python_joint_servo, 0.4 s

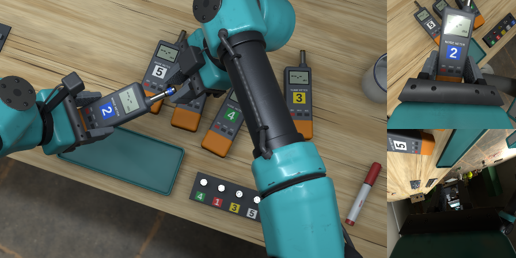R joints -19 63 43 25 92 89, 716 62 172, -39 59 -70, -89 -42 15, 27. L joints 0 31 96 36 37 -92, 657 199 147, 34 -64 -69, -88 -47 -1, 55. Camera 491 11 920, 21 2 -98, 11 -99 0
right.servo_j([-0.339, 1.094, 0.743, 0.441, 1.602, 1.554])
right.gripper.move(0.027)
left.servo_j([0.001, 0.541, 1.670, 0.634, 0.654, -1.614])
left.gripper.move(0.055)

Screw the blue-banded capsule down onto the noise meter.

right.servo_j([-0.295, 0.962, 1.022, 0.651, 1.235, 0.747])
left.servo_j([0.002, 0.540, 1.670, 0.636, 0.655, -1.616])
left.gripper.move(0.045)
